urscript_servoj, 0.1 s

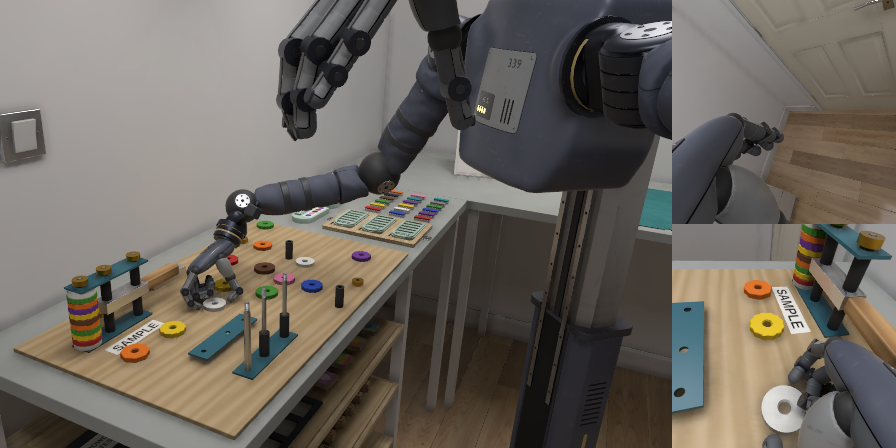R joints 13 29 -10 70 70 -54 -22, 535 -268 861, -11 45 -89, 97 24 0, 35, tips 16 12 111, 15 81 112, 6 44 74, -10 40 66, -21 39 59. L joints 70 74 -30 107 79 -98 25, 479 414 1362, 0 0 -100, -100 0 0, 96, tips 15 12 123, 21 -106 124, 4 -106 125, -13 -107 122, -28 -104 102. Torso joints 870. Camera 623 767 1423, -29 -89 -35, -96 29 4
servoj([0.2278, 0.4998, -0.1775, 1.2296, 1.2217, -0.9390, -0.3784]) # right
rq_move(162) # right
set_thumb([0.016, 0.012, 0.111]) # right
set_index([0.015, 0.081, 0.112]) # right
set_middle([0.006, 0.044, 0.074]) # right
set_ring([-0.010, 0.040, 0.066]) # right
set_little([-0.021, 0.039, 0.059]) # right
servoj([1.2265, 1.2982, -0.5248, 1.8726, 1.3746, -1.7064, 0.4328]) # left
rq_move(0) # left
set_thumb([0.015, 0.012, 0.123]) # left
set_index([0.021, -0.106, 0.124]) # left
set_middle([0.004, -0.106, 0.125]) # left
set_ring([-0.013, -0.107, 0.122]) # left
set_little([-0.028, -0.104, 0.102]) # left
set_torso([0.870])

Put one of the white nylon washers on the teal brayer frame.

servoj([0.2250, 0.4983, -0.1772, 1.2286, 1.2220, -0.9359, -0.3810]) # right
rq_move(181) # right
set_thumb([0.017, 0.017, 0.107]) # right
set_index([0.016, 0.076, 0.108]) # right
